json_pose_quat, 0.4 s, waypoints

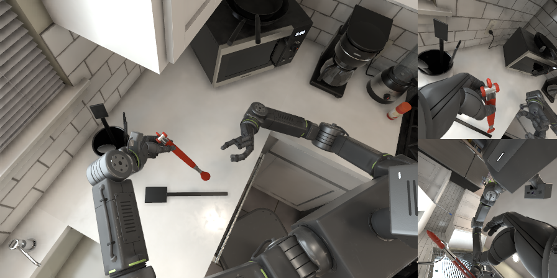R 398 167 234, -3 100 3, -88 -4 47, 42, tips 13 12 105, 20 67 105, 5 66 105, -9 34 55, -18 33 50. L 464 334 314, -23 -87 -44, -82 -7 56, 10, tips 12 -28 104, 19 -50 105, 5 -51 105, -9 -36 47, -18 -35 43. Camera 205 422 965, 32 -27 -91, -46 -88 10
{"right": {"position": [0.398, 0.167, 0.234], "rotation": [0.361, -0.367, 0.590, 0.622], "gripper": 0.042, "thumb": [0.013, 0.012, 0.105], "index": [0.020, 0.067, 0.105], "middle": [0.005, 0.066, 0.105], "ring": [-0.009, 0.034, 0.055], "little": [-0.018, 0.033, 0.050]}, "left": {"position": [0.464, 0.334, 0.314], "rotation": [0.502, 0.713, -0.460, 0.166], "gripper": 0.010, "thumb": [0.012, -0.028, 0.104], "index": [0.019, -0.050, 0.105], "middle": [0.005, -0.051, 0.105], "ring": [-0.009, -0.036, 0.047], "little": [-0.018, -0.035, 0.043]}}

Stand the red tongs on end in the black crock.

{"right": {"position": [0.351, 0.065, 0.233], "rotation": [0.359, -0.368, 0.588, 0.624]}, "left": {"position": [0.511, 0.410, 0.388], "rotation": [0.363, 0.850, -0.352, 0.144], "gripper": 0.000, "thumb": [0.015, -0.046, 0.097], "index": [0.019, -0.043, 0.102], "middle": [0.005, -0.043, 0.102], "ring": [-0.009, -0.036, 0.046]}}
